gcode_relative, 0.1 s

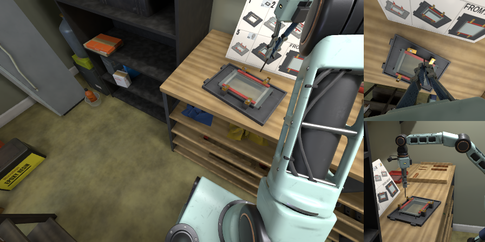R 616 138 1044, 1 0 -100, 49 -87 1, 4. Base. Head 30 58. Camera -21 170 1392, 46 27 -85, 51 -86 0

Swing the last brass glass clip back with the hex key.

G91 G1 X8.8 Y14.4 Z-0.3 A0.0 B-0.2 C0.0 S0.3
